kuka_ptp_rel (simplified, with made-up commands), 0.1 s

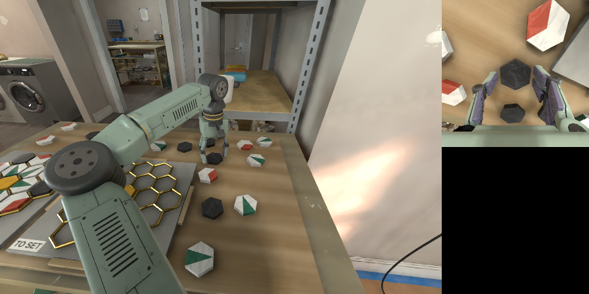R joints -58 107 81 88 74 99 121, 755 113 37, 1 0 -100, -45 89 0, 68. Torso joints 591. Base. Head 8 35. Camera 243 13 430, 81 12 -57, 15 -99 0

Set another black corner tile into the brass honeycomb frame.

GRIP(54.0)
